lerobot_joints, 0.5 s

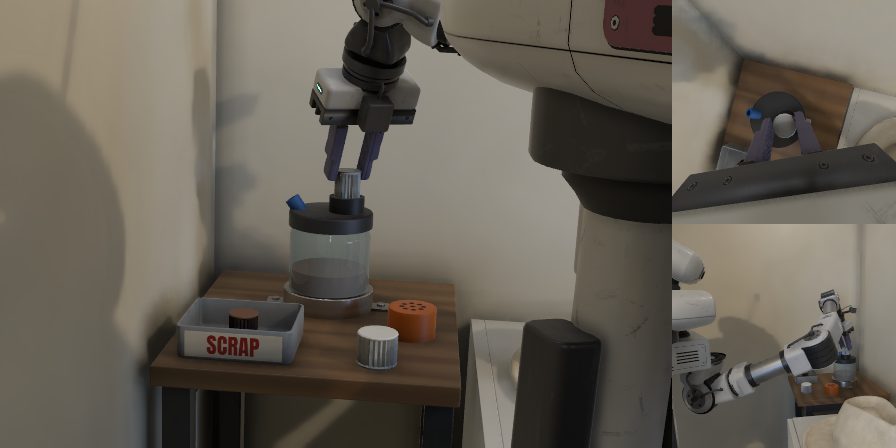R joints 45 109 -71 88 -88 91 44, 838 26 1020, 42 2 -91, 4 -100 -1, 30. Torso joints 485. Base. Camera -268 428 1221, 92 -32 -22, -32 -95 4
{"j1.pos": 45.1, "j2.pos": 109.4, "j3.pos": -70.9, "j4.pos": 88.0, "j5.pos": -87.8, "j6.pos": 90.9, "j7.pos": 44.0, "grip.pos": 28, "t1.pos": 485.3, "forward.pos": 0.0, "left.pos": 0.0, "turn_left.pos": 0.0}

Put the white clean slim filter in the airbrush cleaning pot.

{"j1.pos": 45.4, "j2.pos": 108.7, "j3.pos": -71.4, "j4.pos": 89.0, "j5.pos": -88.3, "j6.pos": 90.2, "j7.pos": 44.5, "grip.pos": 25, "t1.pos": 485.3, "forward.pos": -0.1, "left.pos": 0.0, "turn_left.pos": 0.0}
